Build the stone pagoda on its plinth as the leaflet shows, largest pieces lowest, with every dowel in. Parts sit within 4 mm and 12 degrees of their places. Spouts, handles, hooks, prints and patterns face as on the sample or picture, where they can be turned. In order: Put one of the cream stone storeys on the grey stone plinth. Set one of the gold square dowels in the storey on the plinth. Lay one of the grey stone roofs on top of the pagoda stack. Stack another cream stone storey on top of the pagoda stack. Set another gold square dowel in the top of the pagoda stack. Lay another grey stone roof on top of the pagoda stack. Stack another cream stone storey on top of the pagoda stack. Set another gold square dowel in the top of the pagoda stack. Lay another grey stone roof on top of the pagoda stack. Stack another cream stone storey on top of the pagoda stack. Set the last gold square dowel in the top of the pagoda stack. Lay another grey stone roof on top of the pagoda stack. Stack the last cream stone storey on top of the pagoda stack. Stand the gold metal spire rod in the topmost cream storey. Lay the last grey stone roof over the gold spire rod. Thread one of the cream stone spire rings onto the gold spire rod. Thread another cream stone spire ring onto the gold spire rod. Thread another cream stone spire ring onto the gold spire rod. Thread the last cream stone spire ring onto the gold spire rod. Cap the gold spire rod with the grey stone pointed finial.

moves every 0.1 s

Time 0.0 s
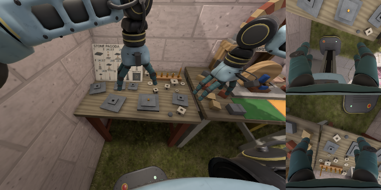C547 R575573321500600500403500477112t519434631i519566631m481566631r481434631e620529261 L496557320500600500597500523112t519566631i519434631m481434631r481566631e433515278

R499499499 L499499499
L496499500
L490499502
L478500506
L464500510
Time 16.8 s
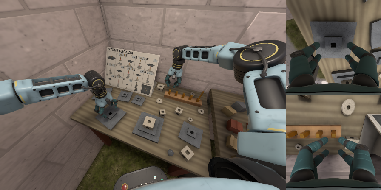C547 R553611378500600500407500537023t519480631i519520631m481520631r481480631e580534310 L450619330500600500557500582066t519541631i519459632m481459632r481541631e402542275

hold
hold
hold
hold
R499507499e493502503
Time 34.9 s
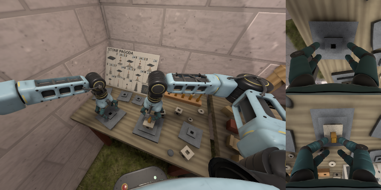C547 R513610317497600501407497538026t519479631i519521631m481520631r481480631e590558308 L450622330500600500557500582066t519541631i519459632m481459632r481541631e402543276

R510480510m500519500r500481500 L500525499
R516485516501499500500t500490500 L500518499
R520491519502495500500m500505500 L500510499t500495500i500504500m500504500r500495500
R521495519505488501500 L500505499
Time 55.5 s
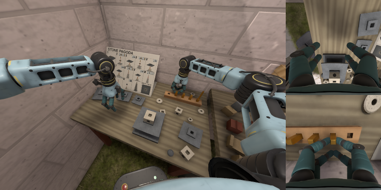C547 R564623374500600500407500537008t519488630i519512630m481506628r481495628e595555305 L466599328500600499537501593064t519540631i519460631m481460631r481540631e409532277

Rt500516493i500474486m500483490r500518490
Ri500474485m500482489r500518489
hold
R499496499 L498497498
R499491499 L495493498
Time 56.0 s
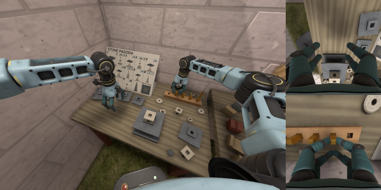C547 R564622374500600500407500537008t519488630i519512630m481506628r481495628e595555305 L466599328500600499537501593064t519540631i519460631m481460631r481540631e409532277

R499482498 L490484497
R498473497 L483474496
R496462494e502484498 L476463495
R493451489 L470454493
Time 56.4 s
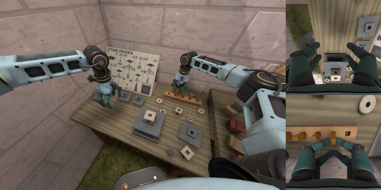C547 R564615374500600500407500537008t519488630i519512630m481506628r481495628e596552304 L461592328501600499537500593064t519540631i519460631m481460631r481540631e406530274

R490443485 L467449493
R488439481 L465446492
R487438480499500500500 L466447493500500501500
R487438479 L469451493
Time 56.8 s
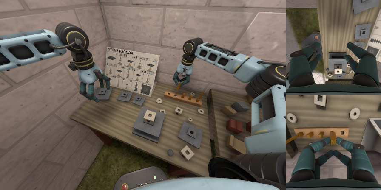C547 R561597369500600501407500537008t519488630i519512630m481506628r481495628e599546302 L451575326501600499537500593064t519540631i519460631m481460631r481540631e401525268

R486437478 L474460495
R486437478e497477497 L481471495
R486440479 L488481497
R487444480
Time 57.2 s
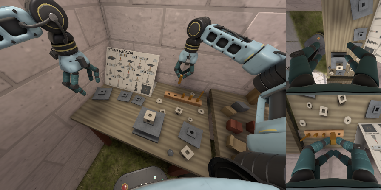C547 R556577363500600501407500537008t519488630i519512630m481506628r481495628e599539301 L444564325500600499537500593064t519540631i519460631m481460631r481540631e399522264

R489454483
R492466487
R495479492
R497489495
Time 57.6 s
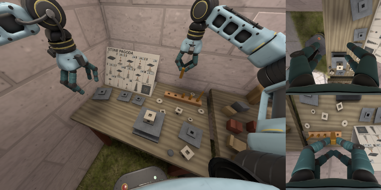C547 R554565358500600500407500537008t519488630i519512630m481506628r481495628e597535301 L443563325500600499537501593064t519540631i519460631m481460631r481540631e399522264

hold
hold
hold
B500500499
B500501491
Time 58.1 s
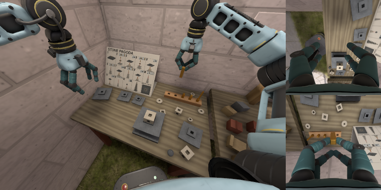C547 R553564358500600500407500537008t519488630i519512630m481506628r481495628e597535301 L443563325500600499537501593064t519540631i519460631m481460631r481540631e399522264

B500504475
B500507457
B500509443
B500510435
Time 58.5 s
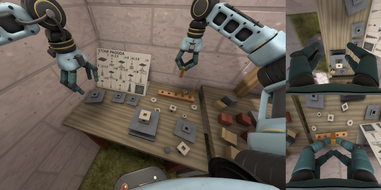C547 R553564358500600500407500537008t519488630i519512630m481506628r481495628e597535301 L443564325500600499537501593064t519540631i519460631m481460631r481540631e399522264

B500510432
B500510435
B500508445
B500506459
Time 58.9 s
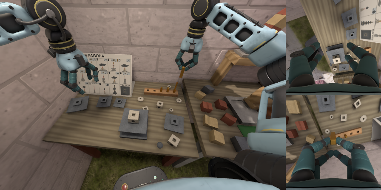C547 R553564358500600500407500537008t519488630i519512630m481506628r481495628e598535299 L443563325500600499537501593064t519540631i519460631m481460631r481540631e399522266

B500503477
hold
hold
hold
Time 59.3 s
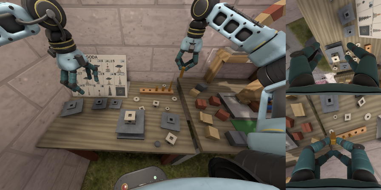C547 R553564358500600500407500537008t519488630i519512630m481506628r481495628e597535301 L443563325500600499537501593064t519540631i519460631m481460631r481540631e399522264

hold
hold
R495500495500503500500
R489503491500506500500
R477506483500512500500
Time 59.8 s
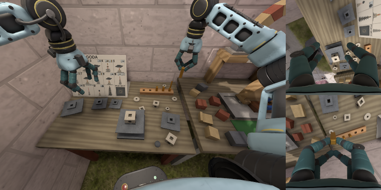C547 R553564358500600500408500538008t519488630i519512630m481506628r481495628e597535301 L443563325500600499537501593064t519540631i519460631m481460631r481540631e399522264

R468509475501518500500
R460511470501522500500t500515493i500473484
R456512467501524501500
R455513466500525501500e491497505
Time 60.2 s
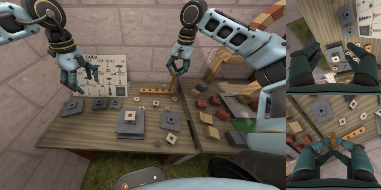C547 R541568349501600501419500558008t519488630i519512630m481506628r481495628e596535302 L443563325500600499537501593064t519540631i519460631m481460631r481540631e399522264

R455514465500526501500
R455514465500526501500
R454513465500526501500
R454513465500526501500
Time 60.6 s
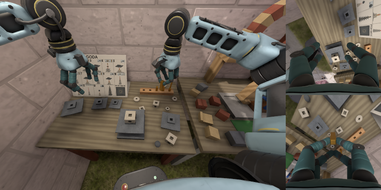C547 R526572339501600502438499579008t519488630i519512630m481506628r481495628e592534304 L443563325500600499537501593064t519540631i519460631m481460631r481540631e399522264

R454513466500526501500
R456513467500526501500e474492511
R458513468501525501500e472491510
R462512470501525501500
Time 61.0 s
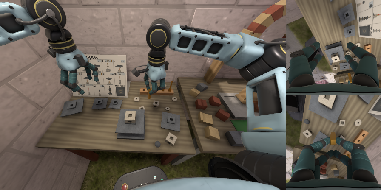C547 R512577328501600502463499593008t519488630i519512630m481506628r481495628e585532307 L443564325500600499537501593064t519540631i519460631m481460631r481540631e399522264

R467511474501525501500
R472509478500525501500
R476508481500525501500
R477508482500521501500
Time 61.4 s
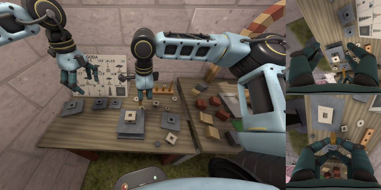C547 R502580321502600503491498600008t519488630i519512630m481506628r481495628e577530310 L443564325500600499537501593064t519540631i519460631m481460631r481540631e399522264

R477510482500515500500
R473514480500509500500
R472518479e472499505
R478519483
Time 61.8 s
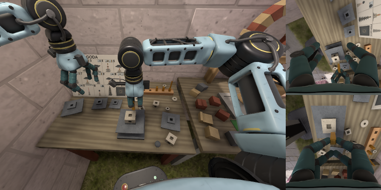C547 R494585315502600502505497600008t519488630i519512630m481506628r481495628e569529311 L443564325500600499537501593064t519540631i519460631m481460631r481540631e399522264

R487518489
R495512494
hold
R501502499
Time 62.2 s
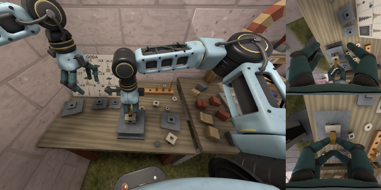C547 R490589312502600502505498600008t519488630i519512630m481506628r481495628e565530312 L443564325500600499537501593064t519540631i519460631m481460631r481540631e399522264

hold
hold
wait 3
R502499499
hold
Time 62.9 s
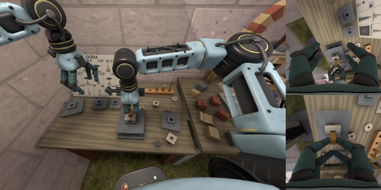C547 R490590312502600502505498600008t519488630i519512630m481506628r481495628e566530312 L443564325500600499537501593064t519540631i519460631m481460631r481540631e399522264

hold
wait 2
R500502500500499501500
R500505500
R501508500
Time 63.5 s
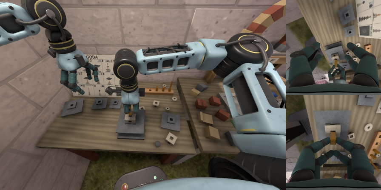C547 R490590313501600502504498600008t519488630i519512630m481506628r481495628e566531312 L443564325500600499537501593064t519540631i519460631m481460631r481540631e399522264

R501509500
R500511500
R500513499
R500510499
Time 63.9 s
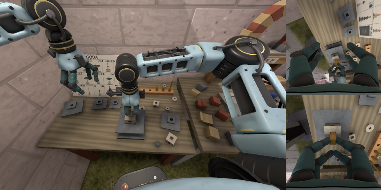C547 R490594313501600502504498600008t519488630i519512630m481506628r481495628e566532313 L443564325500600499537501593064t519540631i519460631m481460631r481540631e399522264

hold
hold
hold
Rt500508497i500485493m500491495r500509495
Rt500499500i500499500m500501500r500501500
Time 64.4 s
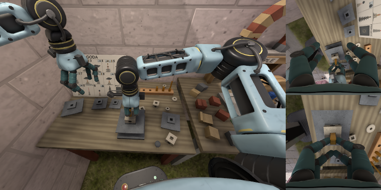C547 R490595313501600502504498600008t519487630i519512630m481506628r481495628e566533313 L443564325500600499537501593064t519540631i519460631m481460631r481540631e399522264

Rt500498500i500502500m500502500r500498500
Rt500496500i500504500m500504500r500496500
Rr500496500
hold
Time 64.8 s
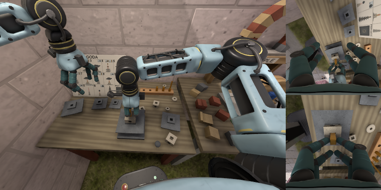C547 R490595313501600502504498600016t519483630i519515630m481510628r481491628e566533313 L443564325500600499537501593064t519540631i519460631m481460631r481540631e399522264

Ri500502500m500505501r500494501
Ri500503500m500506502r500493502
R500497499t500499500m500507502r500493502 L498501500500501500500t500497501i500503500m500503500r500496500
R500491499t500498501i500502501m500505502r500494502 L494505501500503500500t500493500i500509499m500509499r500490499
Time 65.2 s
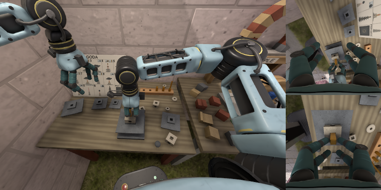C547 R490595313501600502504498600019t519482630i519518630m481516630r481484630e566533313 L443564325500600499537501593062t519539631i519461631m481461631r481538631e399522264

R501481499t500487501i500513501m500515502r500484502 L486511504500506500500t500497500i500503500m500503500r500496500
R503470499t500484501i500516501m500518501r500482501 L476519508500510500500t500501500i500499500m500499500r500501500
R507466497i500514500 L465528512500514500500i500497500m500497500
R514469494 L456535515501518500500t500502500
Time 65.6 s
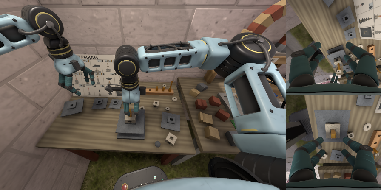C547 R492586312501600502504498600048t519467631i519532631m481532631r481468631e567530312 L435570328500600499548501588059t519538631i519462631m481463631r481537631e396525264

R517478492498503499500 L451539516501520500500
R517489492497510497500e511493495 L449540517501522500500
R516497493495516495500 L449541517501522501500
R516503494494520494500 L448541518501522501500
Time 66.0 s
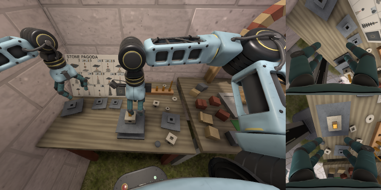C547 R497582310504600499515501599052t519466631i519534631m481534631r481466631e571528310 L419583334500600499567500574060t519538631i519462631m481462631r481537631e392533262

R517506493494522494500 L448541518501522501500
R521509492494523494500 L448541518501522501500
R524512491494523493500 L450540516501522501500
R526515490494523493500 L454537515501522501500
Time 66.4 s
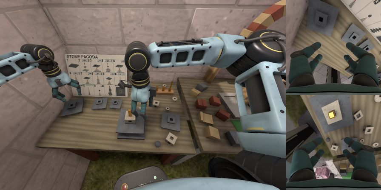C547 R504585308509599490539505592052t519466631i519534631m481534631r481466631e574528310 L402597340500600499583500555060t519538631i519462631m481462631r481537631e391540264

R527518490494523493500 L460533513501523501500
R527519489494523494500 L466528512501523501500
R527520489494523494500 L472524510501520500500
R527520489494522494500e521507495 L475522509501514500500
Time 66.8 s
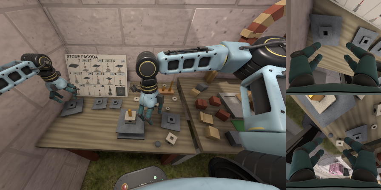C547 R512592304512597481562508578052t519466631i519534631m481534631r481466631e581531309 L391606344501600499594500534060t519538631i519462631m481462631r481537631e392546267

R528521489494522493500 L475524508
R529522489494522494500 L474529509
R530523489494523494500 L478530507501501501500
R530525489494523494500 L486526505
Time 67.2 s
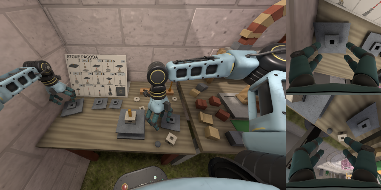C547 R521599301513595471580507559052t519466631i519534631m481534631r481466631e588535307 L383616347501600500596499529060t519538631i519462631m481462631r481537631e396551271

R530525488494523493500 L494518502
R529525488493523493500
R526523490494522493500
R523522491494522494500
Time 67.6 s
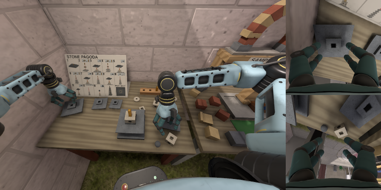C547 R530607297511591461593505536052t519466631i519534631m481534631r481466631e597540303 L381619347500600500596500529060t519538631i519462631m481462631r481537631e397554272

R520520492494521494500
R517517494495520494500
R516518494496516495500
R516523493
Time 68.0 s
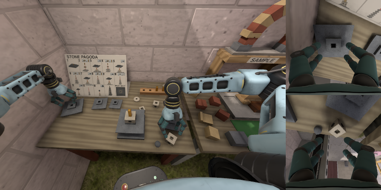C547 R536613295507588454599500515052t519466631i519534631m481534631r481466631e602544299 L381619347500600500596500529060t519538631i519462631m481462631r481537631e397554272

R515525493
R511524495
R506518497e501504500
Re498500502
